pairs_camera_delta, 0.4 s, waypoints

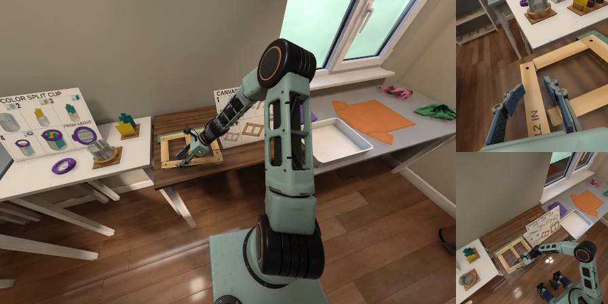R -241 42 755, -73 52 44, -14 -75 64, 58. Base. Camera 643, 0 -64 -77

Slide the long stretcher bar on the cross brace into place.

position x=+1 y=-7 z=-1 rotation rx=+0.7 ry=+0.8 rz=-0.5 grip=-2 | base forward=+0 left=+0 turn_left=+0.0
